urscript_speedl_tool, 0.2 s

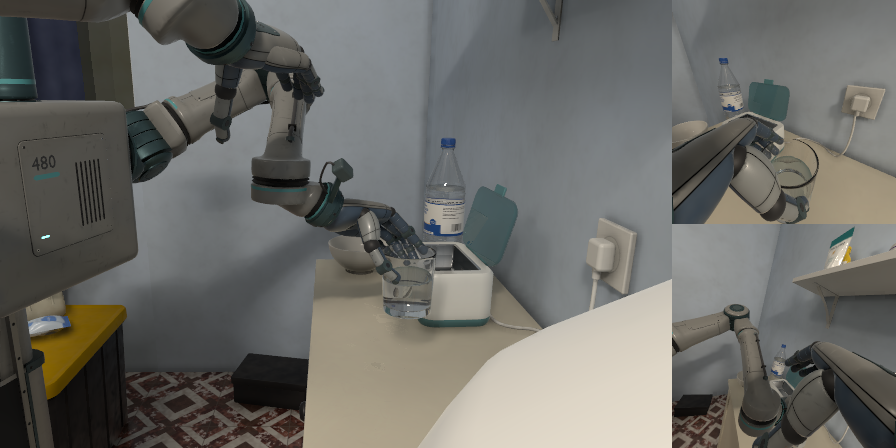R -89 18 619, -9 79 61, 62 -43 65, 93, tips 15 -10 122, 21 103 119, 4 105 123, -13 105 119, -28 101 98. L 103 241 721, 58 77 -27, -55 12 -83, 74, tips 16 -6 123, 20 -100 120, 4 -90 123, -12 -91 120, -28 -91 104. Camera 412, 0 25 97, 100 -1 0

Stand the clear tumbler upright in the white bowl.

speedl(in_tool([0.000, 0.000, 0.000, 0.00, 0.00, 0.00]), a=5) # right
rq_move(0) # right
set_thumb([0.000, 0.000, 0.000]) # right
set_index([0.000, 0.000, 0.000]) # right
set_middle([0.000, 0.000, 0.000]) # right
set_ring([0.000, 0.000, 0.000]) # right
set_little([0.000, 0.000, 0.000]) # right
speedl(in_tool([-0.005, -0.228, -0.063, 0.08, -0.05, -0.03]), a=5) # left
rq_move(93) # left
set_thumb([0.000, 0.000, 0.000]) # left
set_index([0.000, 0.000, 0.000]) # left
set_middle([0.000, 0.000, 0.000]) # left
set_ring([0.000, 0.000, 0.000]) # left
set_little([0.000, 0.000, 0.000]) # left
